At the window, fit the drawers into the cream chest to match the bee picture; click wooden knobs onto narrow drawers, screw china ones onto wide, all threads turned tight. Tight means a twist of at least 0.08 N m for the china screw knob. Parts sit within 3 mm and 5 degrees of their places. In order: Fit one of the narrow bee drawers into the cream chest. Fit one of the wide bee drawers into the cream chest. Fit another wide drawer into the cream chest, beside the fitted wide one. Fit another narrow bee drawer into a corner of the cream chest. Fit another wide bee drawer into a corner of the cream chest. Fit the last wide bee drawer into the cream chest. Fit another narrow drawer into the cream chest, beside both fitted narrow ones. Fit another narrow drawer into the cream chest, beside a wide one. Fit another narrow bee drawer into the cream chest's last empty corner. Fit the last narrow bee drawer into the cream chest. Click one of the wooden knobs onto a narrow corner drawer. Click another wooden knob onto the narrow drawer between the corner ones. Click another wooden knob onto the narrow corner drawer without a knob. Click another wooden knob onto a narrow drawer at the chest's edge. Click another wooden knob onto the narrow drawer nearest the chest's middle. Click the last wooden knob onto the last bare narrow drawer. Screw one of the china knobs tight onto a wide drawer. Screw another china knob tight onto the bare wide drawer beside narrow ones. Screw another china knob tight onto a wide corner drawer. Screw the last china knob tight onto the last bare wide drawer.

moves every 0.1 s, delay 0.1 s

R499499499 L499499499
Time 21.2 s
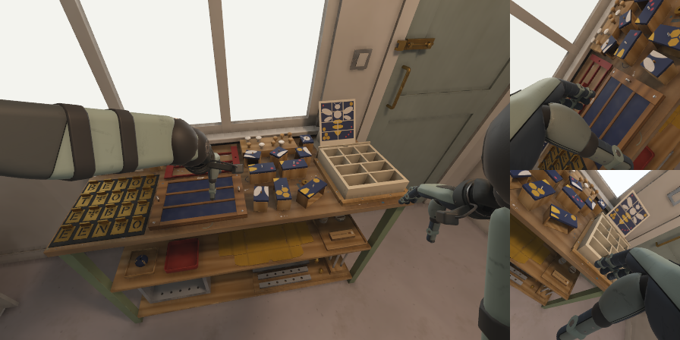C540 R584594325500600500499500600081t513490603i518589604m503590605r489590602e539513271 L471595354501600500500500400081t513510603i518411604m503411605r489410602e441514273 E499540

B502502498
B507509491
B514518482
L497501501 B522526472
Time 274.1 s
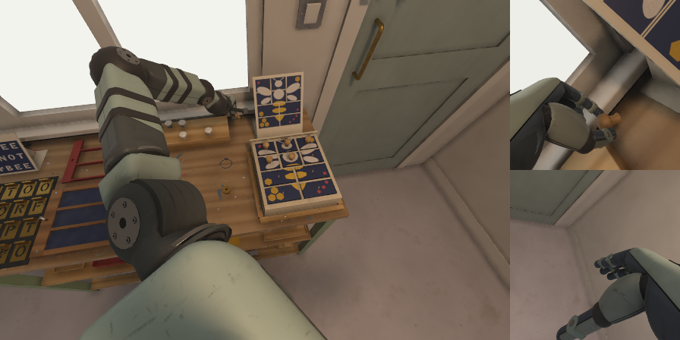C558 R625588234500600500573500569081t513490603i518589604m503590605r489590602e556507230 L477653412513599510494511401010t513477604i513446606m506463555r492465550e432562343 E547558

L492495491501515524500t501495499
L493496491502514525500t501491498i501508498
L493497490504514524500t501485496i502514496m500500499r500499499
L492498489505515524500t502480494i503519494m500499498r500499498
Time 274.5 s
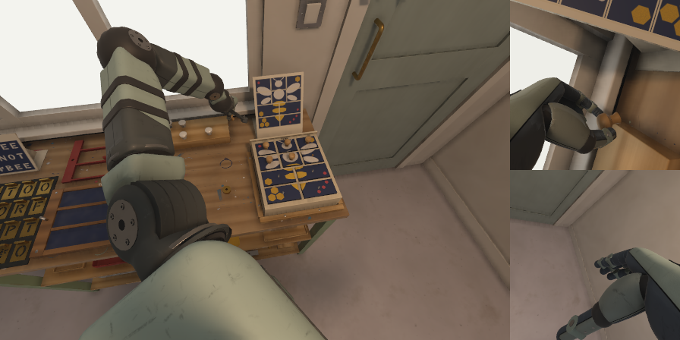C558 R625588233500600500573500569081t513490603i518589604m503590605r489590602e556507230 L473651409480597513470507405009t513477604i513446605m506463556r492465551e439555344 E547558

L491498488507515523500t502481494i503518494
L491498487508514522500t502483494i503517494m500499498r500499498e517495503
L490502487509513521500t501486496i502514496r500499498
L489509487509513520500t501489497i502511497
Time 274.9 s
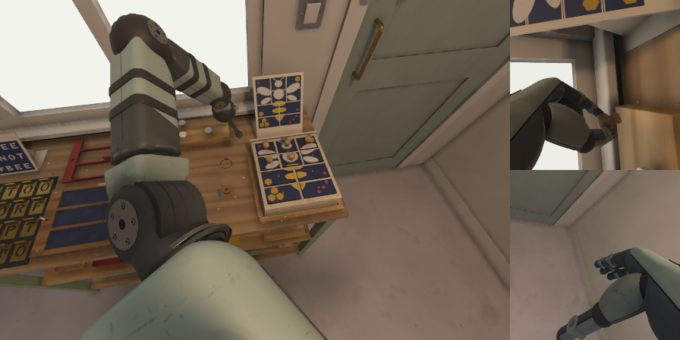C558 R625588234500600500573500569081t513490603i518589604m503590605r489590602e555507230 L469651405455584530449503414009t513476604i513447605m506462554r491464548e447551345 E547558

L491515490507510515500t501491498i502510497m500500499
L495519494504505507500t500493498i501508497
L498516498t500495499i500506498m500500501
L500508499t500496499i500504499r500501501
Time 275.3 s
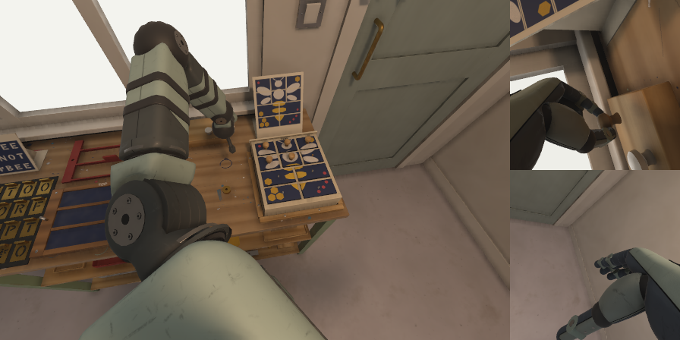C558 R625588234500600500573500569081t513490603i518589604m503590605r489590602e555507230 L465658402445572542440501420010t513477604i513447605m506462553r491464547e454554348 E547558

Lt501492498i501507498m500501502r500501502
Lt501490497i501509497r500500501
Lm500500499
L499500498t501489497i502511497r500500499
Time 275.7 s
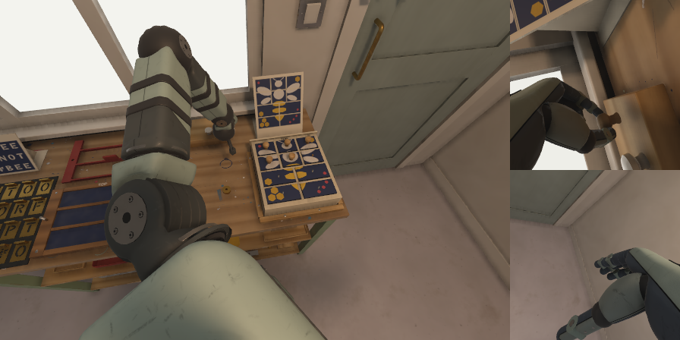C558 R625588233500600500573500569081t513490603i518589604m503590605r489590602e555507230 L465659402446573542440501420009t513477604i513446605m506463555r491464548e455556348 E547558

L500502499t501486496i502514496r500500499
L500503499t501484495i502515495
L500503499t501485496
L500502499t501486496i502514496
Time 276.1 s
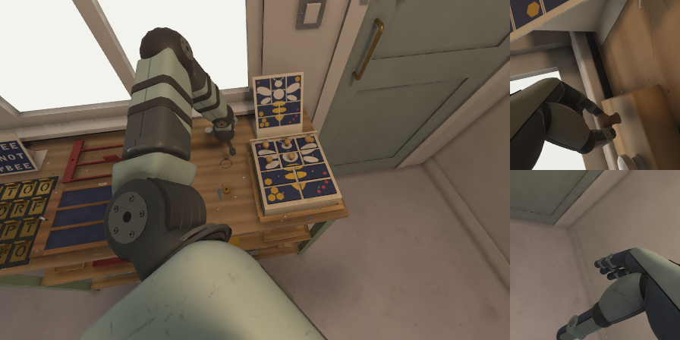C558 R625588234500600500573500569081t513490603i518589604m503590605r489590602e555507230 L465660402446573542440501420009t513476604i513447605m506463553r491464547e455557348 E547558

L500501499t501487496i502513496
L500501498t501488497i502512497
Lt501489497i502511496
L500500499t501490498i502510497
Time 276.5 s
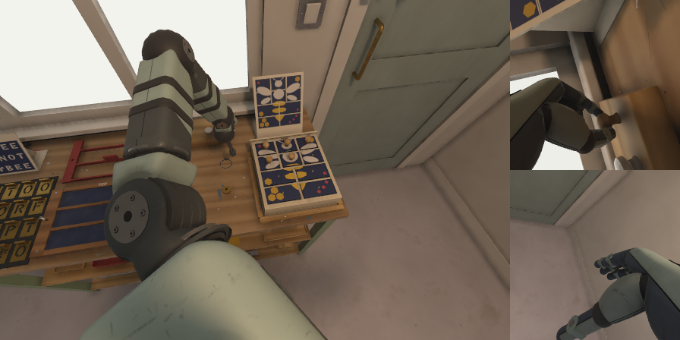C558 R625588234500600500573500569081t513490603i518589604m503590605r489590602e555507230 L465661402446573542440501420009t513476604i513447605m506463553r491464547e456558349 E547558

L500500499t501492498i501509497
L500501499t501491498
hold
hold
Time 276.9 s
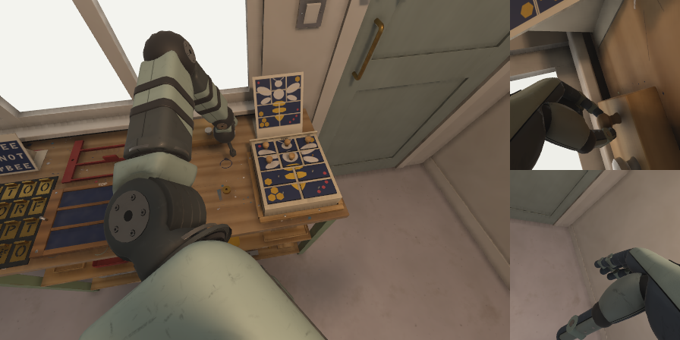C558 R625588234500600500573500569081t513490603i518589604m503590605r489590602e555507230 L465662402446573542440501420009t513477604i513447605m506463553r491464547e456559349 E547558

hold
L499500498
hold
L500500499
L500500499
L500501499
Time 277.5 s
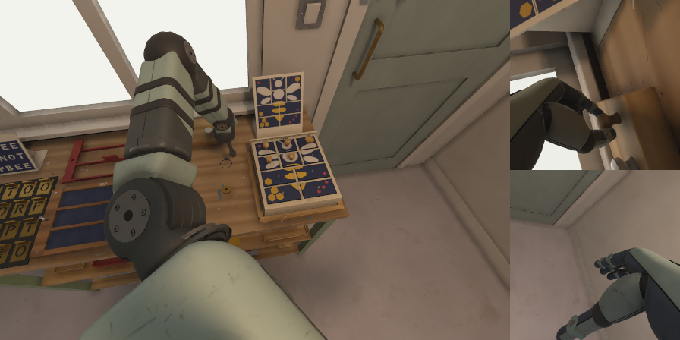C558 R625588234500600500573500569081t513490603i518589604m503590605r489590602e555507230 L465662402446573542440501420010t513477604i513447605m506463553r491464547e456559349 E547558

L500499499t501489497
hold
hold
L499499499
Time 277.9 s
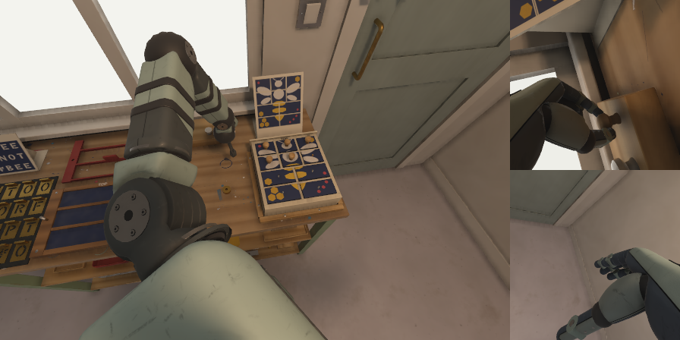C558 R625588234500600500573500569081t513490603i518589604m503590605r489590602e555507230 L466662402446573542440501420009t512477604i513447605m506463553r491464547e456559349 E547558

hold
hold
Lt501494499i501506499
Lt500499500i500501500
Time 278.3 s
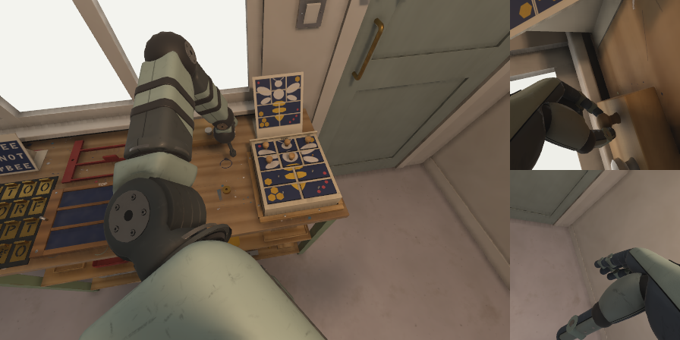C558 R625588234500600500573500569081t513490603i518589604m503590605r489590602e555507230 L465662402446573542440501420009t512476604i513446605m506463553r491464547e456559349 E547558

Lt500501500i500499500
hold
Lt500501500i500499500
Lt500501500
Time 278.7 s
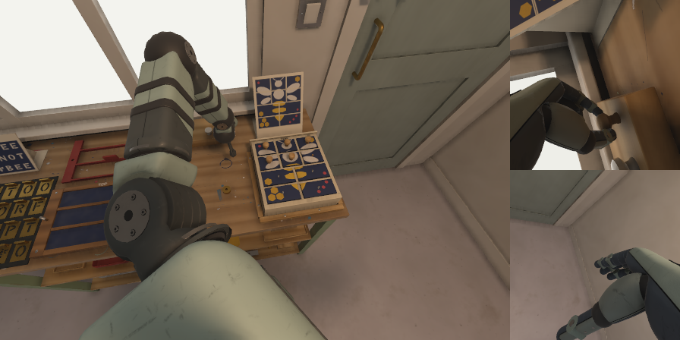C558 R625588234500600500573500569081t513490603i518589604m503590605r489590602e555507230 L465662402446573542440501420012t512478604i513445605m506463553r491464547e456559349 E547558

Lt500504500i500496500
Lt500507500i500493500m500501504r500501503
Lt500505500m500501506r500502505
Lm500501506r500502506
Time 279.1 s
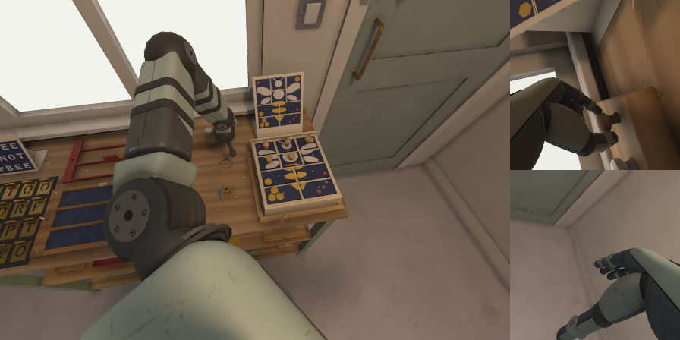C558 R625588234500600500573500569081t513490603i518589604m503590605r489590602e555507230 L465662402446573542440501420019t512483604i512440606m506463555r492465549e456559349 E547558

Lm500500505
Lr500500503
Lm499500502r500500502
hold
Lm500500501
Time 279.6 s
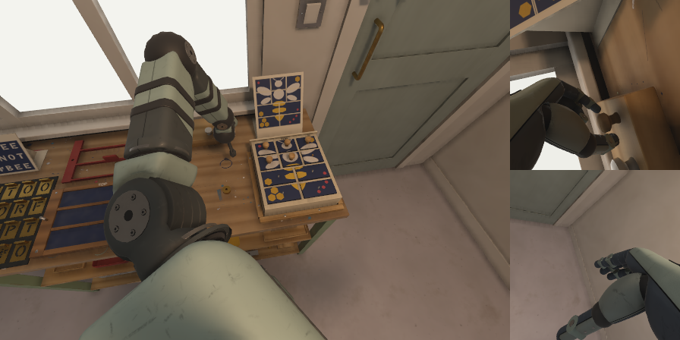C558 R625588234500600500573500569081t513490603i518589604m503590605r489590602e555507230 L465662402446573542440501420021t512484604i513437606m505464562r492466555e456559349 E547558

hold
L502496497
L506489494
L509481492
L510474491
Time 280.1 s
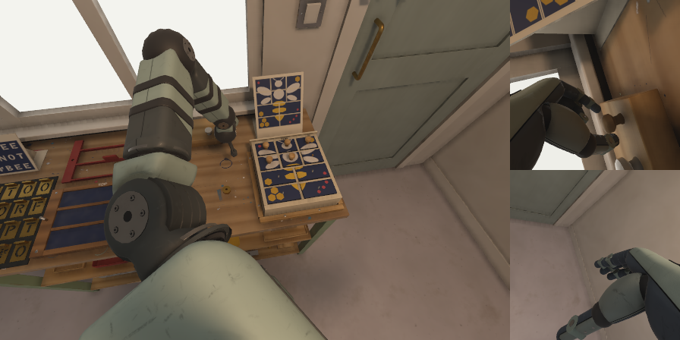C558 R625588233500600500573500569081t513490603i518589604m503590605r489590602e555507230 L467658400446573542440501420021t512484604i513437606m506464562r492466555e456556348 E547558

L508471492
L506474494
L503481496
L501490498
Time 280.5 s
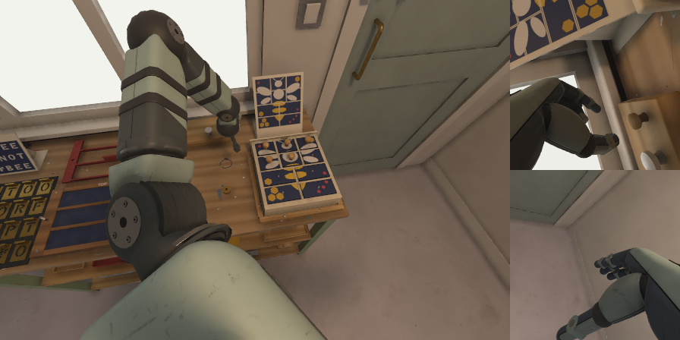C558 R625588234500600500573500569081t513490603i518589604m503590605r489590602e555507230 L470648398446573542439501420021t512484604i513437606m506464562r492466555e453549346 E547558

L500496499
hold
hold
Lt501501500i500499500
Lt500505501i501494501m499499507
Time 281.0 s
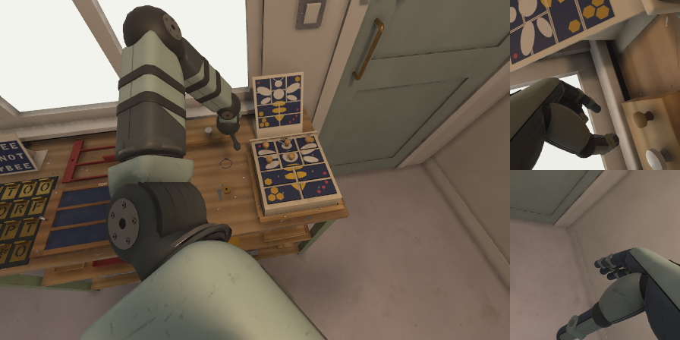C558 R625588234500600500573500569081t513490603i518589604m503590605r489590602e555507230 L470648398446573542440501420021t512484604i513437606m506464562r492466555e453548346 E547558

Lt500514501i503485501m499493524
Lt500521500i506479500m499471539
Lt501521498i506481498m500452534
Lm501455518
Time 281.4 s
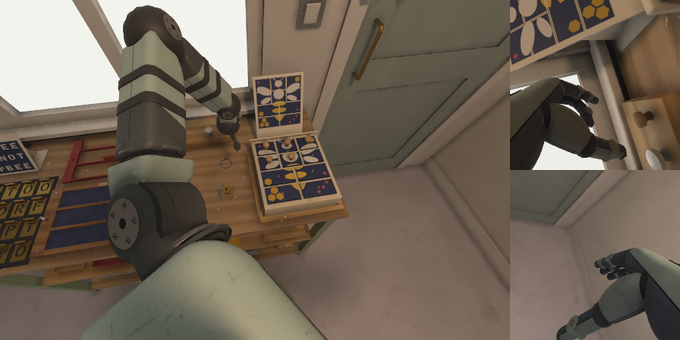C558 R625588234500600500573500569081t513490603i518589604m503590605r489590602e555507230 L470648398446573542440501420064t512504605i518416606m505439602r492466555e453548346 E547558

Lt500506498m501472503
hold
Lm500496500
hold
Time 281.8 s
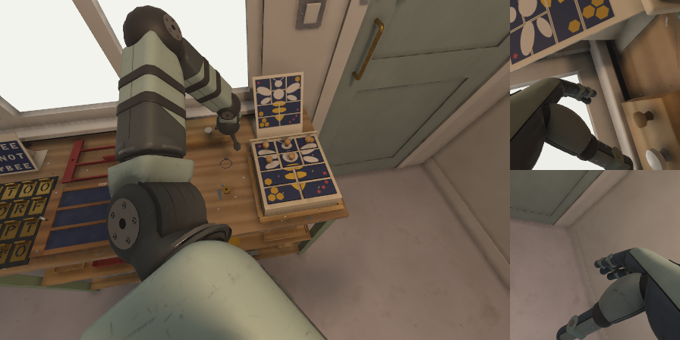C558 R625588234500600500573500569081t513490603i518589604m503590605r489590602e555507230 L470648398446573542440501420081t513510603i520411604m506411605r492466555e453548346 E547558

hold
L494496503494502493500t500492502i500503501m500505500
L488494507488504486500t500488502i500507501m500508500e461487487
L484493509483505479500t500486501i500510501m500511500
L484496508480507476500t500488500i500510500m500511500
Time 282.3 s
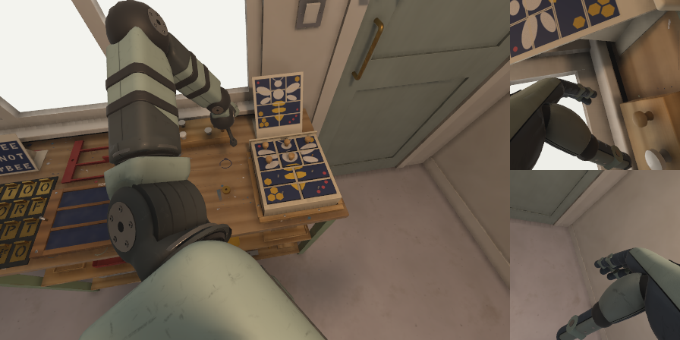C558 R625589234500600500573500569081t513490603i518589604m503590605r489590602e555507230 L468647400454580537438500422077t513504604i519415606m505415605r492466555e445545343 E547558

L489501507478508475500t500490500i500510500m500511500
L494508505478508476500t500491500i500510500m500511500
L497512502481506481500t500493500i500510500m500511500
L498512500486504486500t500495500i500510500m500510500
